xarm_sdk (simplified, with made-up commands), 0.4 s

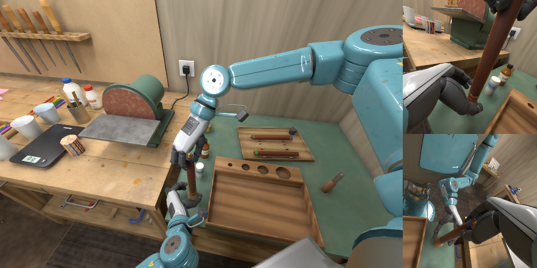R 394 -105 231, 0 0 -100, -36 93 0, 17, tips 16 31 124, 21 63 125, 4 63 125. L 395 -99 61, 44 -70 -57, -84 -54 2, 51, tips 15 -14 124, 21 -80 126, 4 -79 125. Base. Head -22 44. Camera 133 -31 600, 67 -27 -69, -38 -93 0
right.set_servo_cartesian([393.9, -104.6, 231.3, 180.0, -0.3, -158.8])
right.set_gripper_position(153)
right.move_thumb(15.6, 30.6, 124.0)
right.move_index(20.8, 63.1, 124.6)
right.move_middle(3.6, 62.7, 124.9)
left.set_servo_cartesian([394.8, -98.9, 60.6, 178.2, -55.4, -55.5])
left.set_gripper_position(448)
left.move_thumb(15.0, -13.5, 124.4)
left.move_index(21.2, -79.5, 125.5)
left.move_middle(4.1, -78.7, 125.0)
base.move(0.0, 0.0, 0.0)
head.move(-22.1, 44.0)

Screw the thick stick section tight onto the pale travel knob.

right.set_servo_cartesian([394.1, -104.3, 230.6, 180.0, -0.3, -158.8])
right.set_gripper_position(22)
right.move_thumb(16.6, 42.5, 120.0)
right.move_index(20.9, 56.1, 122.6)
right.move_middle(4.1, 56.9, 123.0)
left.set_servo_cartesian([395.3, -98.6, 146.3, 176.6, -75.9, -62.5])
left.set_gripper_position(447)
left.move_thumb(14.9, -14.4, 124.4)
left.move_index(21.2, -80.0, 125.5)
left.move_middle(4.1, -78.9, 124.9)
base.move(0.0, 0.2, 0.0)
